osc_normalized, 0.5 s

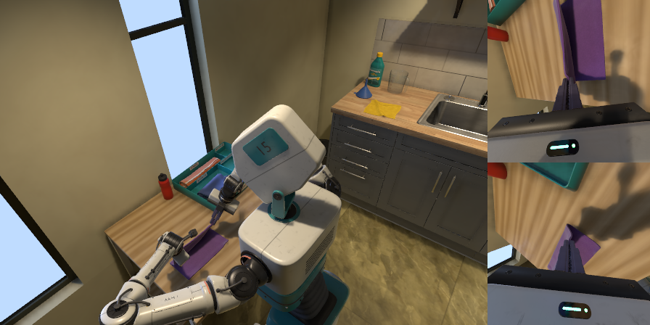R 459 -6 99, 34 26 -90, -85 -32 -42, 3. L 454 218 100, 45 -17 -87, -89 0 -46, 3. Base. Camera -289 524 1132, 55 -56 -62, -75 -66 -7

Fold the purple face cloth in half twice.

[-0.144, -0.014, -0.113, -0.029, 0.006, 0.079, 1.00, -0.141, -0.019, -0.107, -0.009, -0.024, 0.003, 1.00, 0.000, 0.000, 0.000]
